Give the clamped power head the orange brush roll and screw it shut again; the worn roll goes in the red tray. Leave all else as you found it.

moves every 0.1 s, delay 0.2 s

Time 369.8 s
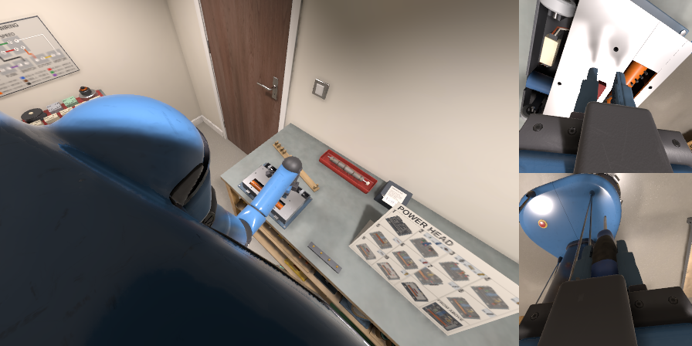C556 R559735214500600500566500425030e508635167 L535703352499600500464500407022e482651292 E544556

L530500458500472500500
L527500457499472500500
L525500455499471499500
L523500454499471499500
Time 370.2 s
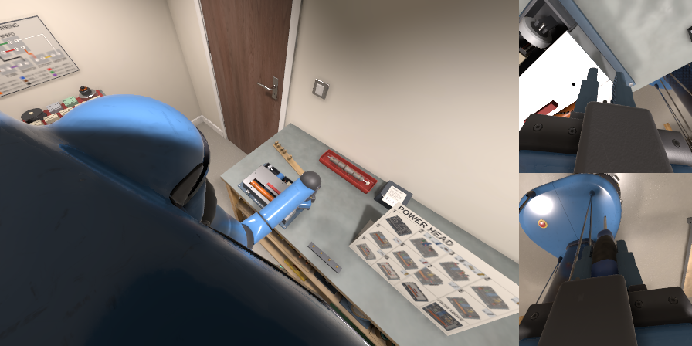C556 R559735213500600500566500425030e508635167 L548703334499600500505501400022e484652288 E544556

L520499453500471499500
L517500452500471500500
L513503454499473500500
L510507458499475499500
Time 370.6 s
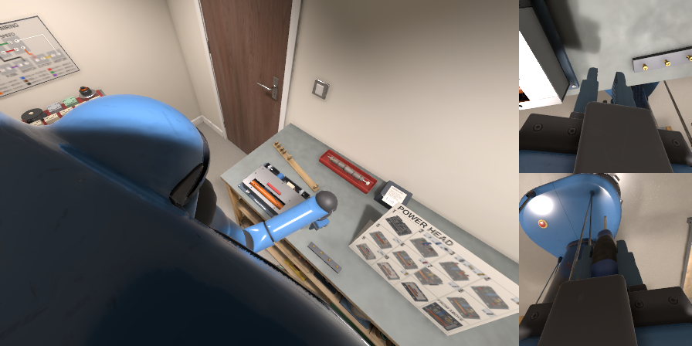C556 R559735214500600500566500425030e508635167 L557702313499600501548501412022e484652284 E544556

L506520470499482499500
L502530483499490499500
L500521493
L500507498500499500500
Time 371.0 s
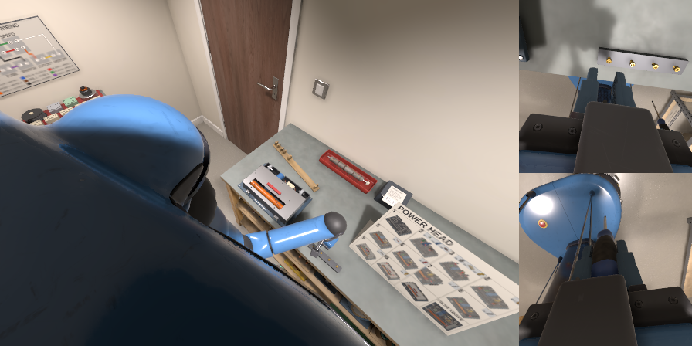C556 R559735214500600500566500425030e508635168 L560711300500600500570500429022e483652282 E544556

hold
hold
L502511502
L503522503
